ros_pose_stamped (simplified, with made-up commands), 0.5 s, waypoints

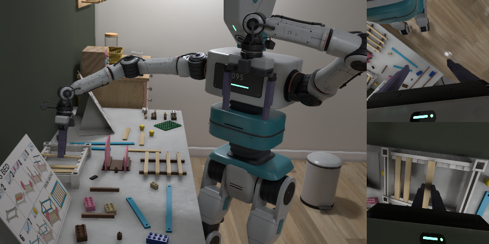R 470 -618 62, 21 11 -97, -71 -67 -23, 21. L 340 151 418, 0 0 -100, 0 100 0, 128. Base. Camera 1367 714 772, -75 -58 -33, -63 78 6
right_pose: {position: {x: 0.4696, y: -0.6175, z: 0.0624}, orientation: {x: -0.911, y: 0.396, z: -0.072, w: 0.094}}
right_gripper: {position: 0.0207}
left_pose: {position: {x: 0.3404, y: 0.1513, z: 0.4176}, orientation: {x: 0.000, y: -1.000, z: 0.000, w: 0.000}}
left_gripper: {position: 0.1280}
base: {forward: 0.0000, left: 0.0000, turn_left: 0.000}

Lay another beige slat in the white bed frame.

right_pose: {position: {x: 0.4702, y: -0.6179, z: 0.0577}, orientation: {x: -0.910, y: 0.399, z: -0.045, w: 0.107}}
right_gripper: {position: 0.0002}
base: {forward: -0.0001, left: 0.0000, turn_left: 0.000}
